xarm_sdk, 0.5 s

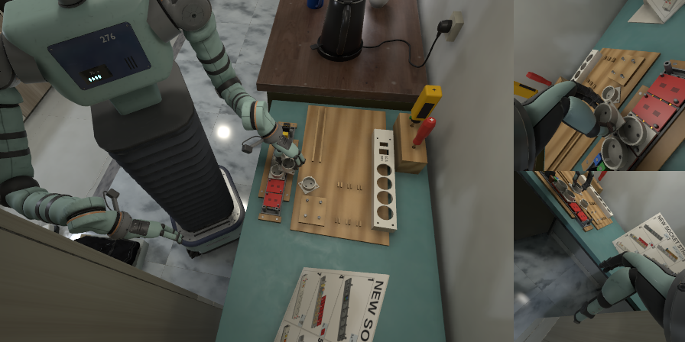R 438 -50 109, 0 0 -100, 47 88 0, 81, tips 13 -10 103, 18 89 104, 3 90 105. L 360 360 79, 0 0 -100, -70 -72 0, 36, tips 13 -15 104, 18 -62 105, 4 -63 105. Base. Camera 769 163 819, -50 12 -86, 38 92 -9
right.set_servo_cartesian([438.5, -50.3, 109.0, 179.9, 0.1, 151.9])
right.set_gripper_position(850)
right.move_thumb(12.6, -10.4, 103.3)
right.move_index(17.8, 89.0, 104.3)
right.move_middle(3.4, 89.6, 105.3)
left.set_servo_cartesian([360.2, 360.5, 79.1, 180.0, 0.0, -44.3])
left.set_gripper_position(376)
left.move_thumb(13.0, -14.7, 104.5)
left.move_index(17.9, -62.4, 105.2)
left.move_middle(3.8, -63.5, 105.4)
base.move(0.0, 0.0, 0.0)

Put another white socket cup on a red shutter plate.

right.set_servo_cartesian([438.8, -50.8, 108.6, 179.9, 0.0, 151.9])
right.move_thumb(12.6, -10.3, 103.3)
left.set_servo_cartesian([387.7, 300.4, 65.7, 180.2, -0.1, -34.4])
left.set_gripper_position(217)
left.move_thumb(14.2, -31.1, 101.4)
left.move_index(17.4, -52.6, 103.1)
left.move_middle(4.1, -57.4, 104.0)
